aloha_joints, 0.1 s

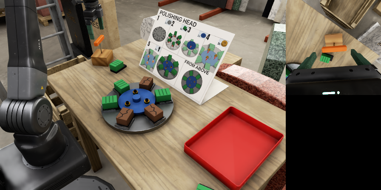R joints -45 39 62 0 79 97, 516 363 178, 0 0 -100, 79 62 0, 110. Torso joints 415. Base. Camera 67 -642 631, 44 63 -64, 79 -61 -6
[-0.783, 0.687, 1.074, 0.000, 1.383, 1.689, 1.00, 0.415, 0.000, 0.000, 0.000]

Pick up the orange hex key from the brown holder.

[-0.783, 0.690, 1.079, 0.000, 1.375, 1.689, 1.00, 0.415, 0.000, 0.000, 0.000]
